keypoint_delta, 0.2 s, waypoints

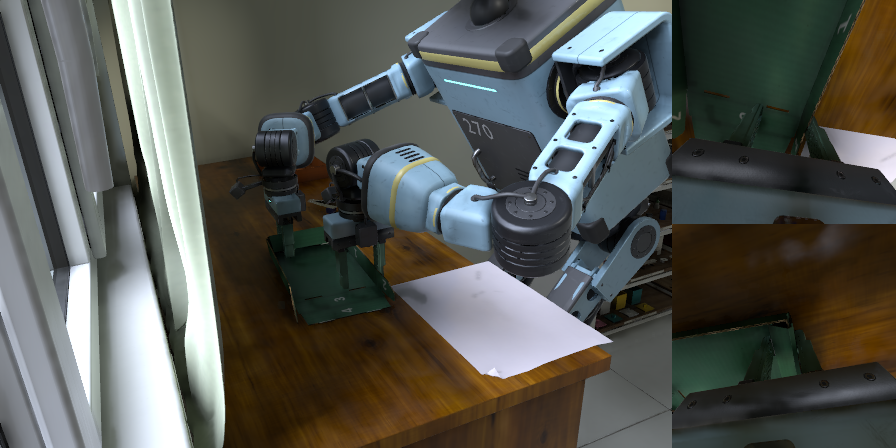R -132 479 1044, 0 100 -2, -34 1 94, 30. L 16 468 879, 1 100 1, 94 -1 34, 55. Base. Camera 492, -2 38 92, 100 6 0

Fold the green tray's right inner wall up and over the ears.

R501514499502500500499499508 L476500525490501496507500502 B500500500
